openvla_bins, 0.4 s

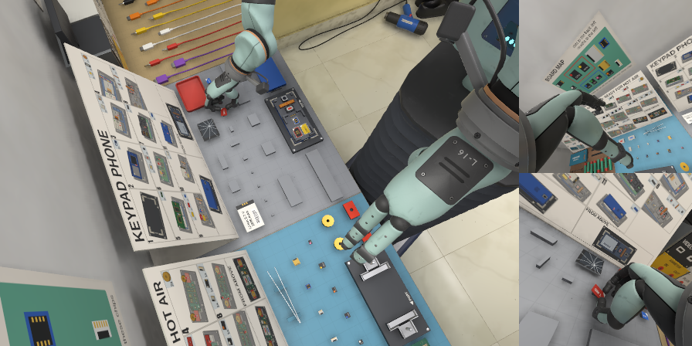R -93 -161 905, 4 48 88, -98 17 -5, 4, tips 15 26 90, 15 49 92, 5 36 62. L 123 36 343, 1 34 94, 71 -66 23, 81, tips 13 10 103, 18 -89 104, 3 -90 105. Base. Camera 799, -1 -34 -94

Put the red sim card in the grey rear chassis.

129 124 116 128 128 128 7 128 128 128 128 127 127 128 128 127 128 128 128 128 128 128 255 128 128 128 128 128 128 128 128 128 128 128 128
